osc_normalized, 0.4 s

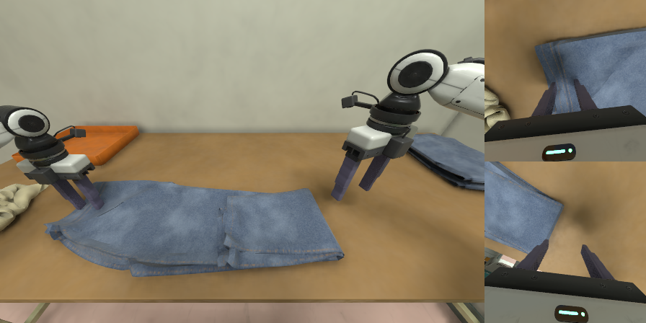R 450 -276 912, 0 0 -100, 35 -94 0, 84. L 481 460 819, 1 1 -100, 0 -100 -1, 45. Base. Head 0 35. Camera 158 0 1202, 82 0 -57, 0 -100 0

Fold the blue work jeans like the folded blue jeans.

[0.000, 0.000, 0.000, 0.000, 0.000, 0.000, -0.30, -0.003, -0.024, -0.006, -0.001, 0.008, 0.003, 0.60, 0.000, 0.000, 0.000, 0.000, 0.000]
